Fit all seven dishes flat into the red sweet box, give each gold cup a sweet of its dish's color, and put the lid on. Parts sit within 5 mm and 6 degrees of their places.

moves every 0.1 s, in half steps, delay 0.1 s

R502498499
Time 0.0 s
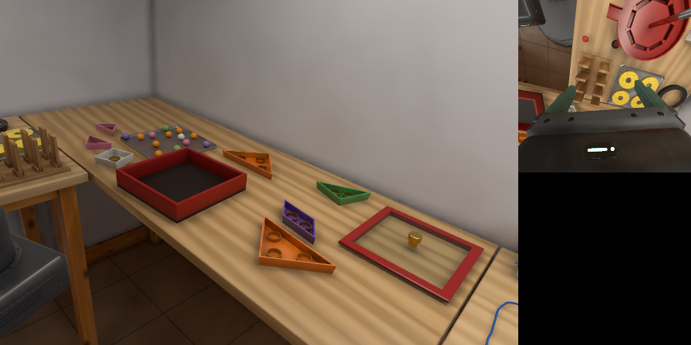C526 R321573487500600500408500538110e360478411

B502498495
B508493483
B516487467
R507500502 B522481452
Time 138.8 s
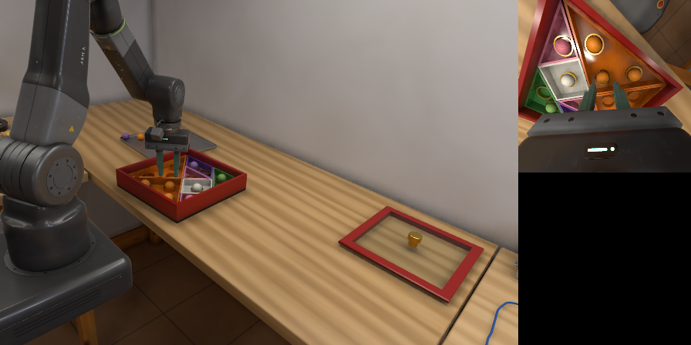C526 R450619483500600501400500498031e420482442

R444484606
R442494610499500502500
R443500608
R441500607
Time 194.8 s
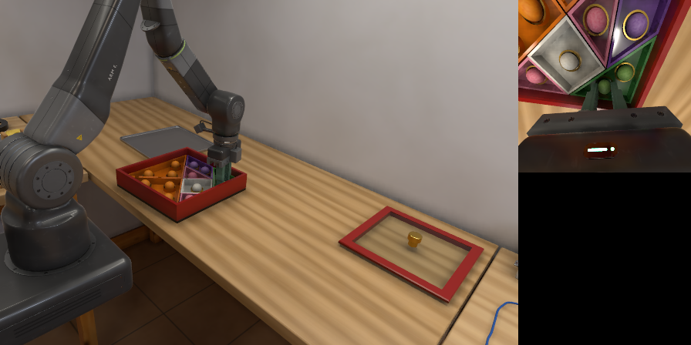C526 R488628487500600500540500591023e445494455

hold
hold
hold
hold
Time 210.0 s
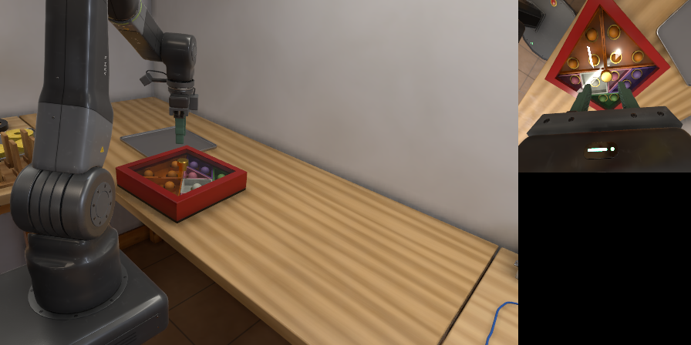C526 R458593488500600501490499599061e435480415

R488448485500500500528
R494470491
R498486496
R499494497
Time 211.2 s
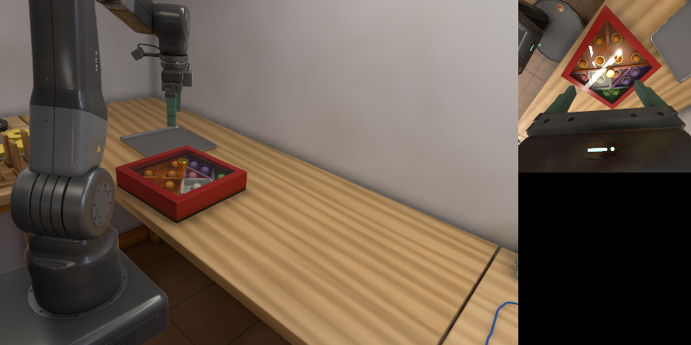C526 R455579485500600500490500599110e434477405

hold
hold
hold
hold
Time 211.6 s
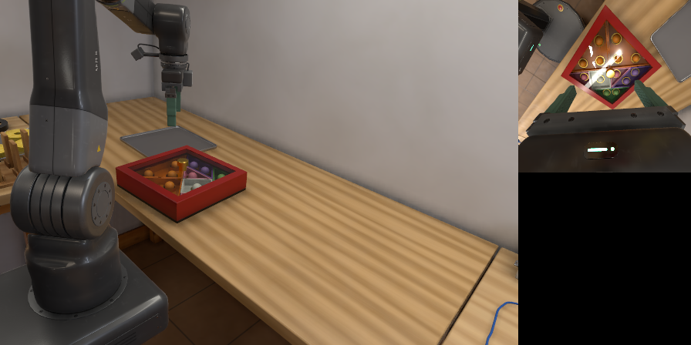C526 R455579485500600500490500599110e434477405

done
